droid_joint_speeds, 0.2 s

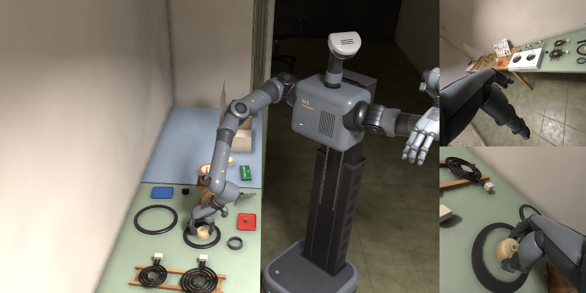R joints 84 22 -110 47 -107 63 -76, 680 -118 26, 0 0 -100, 66 -75 0, 46, tips 17 12 124, 26 74 125, 6 74 124, -13 41 67. L joints -48 87 97 110 106 -100 12, 339 503 547, 0 0 -100, -100 0 0, 96, tips 17 13 122, 29 -106 123, 6 -107 125, -18 -107 121. Torso joints 749. Camera 1549 922 1250, -58 -62 -52, -73 68 0

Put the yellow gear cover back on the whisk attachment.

[0.01, 0.01, 0.00, 0.01, 0.00, 0.01, 0.00, 0.70, 0.004, 0.041, -0.001, -0.001, -0.014, -0.005, 0.000, -0.018, -0.005, 0.000, 0.000, -0.010, 0.00, 0.00, 0.00, 0.00, 0.00, 0.00, 0.00, 0.00, 0.000, 0.000, 0.000, 0.000, 0.000, 0.000, 0.000, 0.000, 0.000, 0.000, 0.000, 0.000, 0.000]
